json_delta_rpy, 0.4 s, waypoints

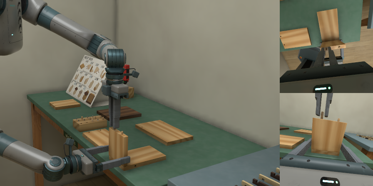R 539 -169 46, 87 49 0, 49 -87 0, 119. L 522 -144 159, 0 0 -100, 49 -87 0, 17. Base. Camera 525 -1381 599, 7 97 -25, 100 -7 3

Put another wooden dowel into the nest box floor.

{"right": {"position": {"x": 0.0, "y": -0.1, "z": -0.1}, "rotation": {"roll": 0.0, "pitch": 0.1, "yaw": 0.0}, "grip": 0.85}, "left": {"position": {"x": 0.6, "y": 0.0, "z": 21.9}, "rotation": {"roll": 0.0, "pitch": 0.1, "yaw": 0.1}}, "base": {"forward": -0.1, "left": 0.0, "turn_left": 0.0}}
